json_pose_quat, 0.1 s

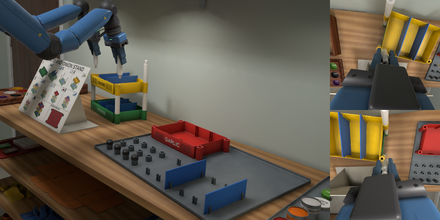R 722 -126 293, 34 3 -94, 11 -99 1, 21. L 774 138 294, 34 -5 -94, -10 -100 1, 23. Base. Camera -261 -1380 527, 69 67 -27, 71 -70 6
{"right": {"position": [0.722, -0.126, 0.293], "rotation": [0.007, -0.983, -0.054, -0.173], "gripper": 0.021}, "left": {"position": [0.774, 0.138, 0.294], "rotation": [0.015, 0.983, -0.047, 0.174], "gripper": 0.023}, "base": [0.000, 0.000, 0.000]}

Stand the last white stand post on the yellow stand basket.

{"right": {"position": [0.723, -0.129, 0.293], "rotation": [0.009, -0.983, -0.054, -0.173], "gripper": 0.000}, "left": {"position": [0.774, 0.134, 0.294], "rotation": [0.013, 0.984, -0.047, 0.174], "gripper": 0.000}, "base": [0.001, 0.006, 0.000]}
